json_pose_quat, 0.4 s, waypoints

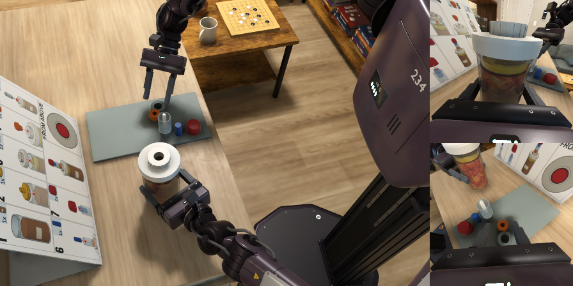R 538 -305 80, 25 65 -72, 93 -36 0, 48. L 538 -63 59, 54 -82 -21, -83 -55 0, 85. Base. Camera 513 390 884, -12 -55 -83, -99 12 6
{"right": {"position": [0.538, -0.305, 0.080], "rotation": [0.211, -0.764, -0.524, -0.311], "gripper": 0.048}, "left": {"position": [0.538, -0.063, 0.059], "rotation": [0.298, 0.684, -0.367, 0.555], "gripper": 0.085}, "base": [0.000, 0.000, 0.000]}

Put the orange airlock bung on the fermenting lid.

{"right": {"position": [0.544, -0.292, 0.051]}, "left": {"position": [0.538, -0.064, 0.059], "rotation": [0.298, 0.685, -0.368, 0.555], "gripper": 0.076}}
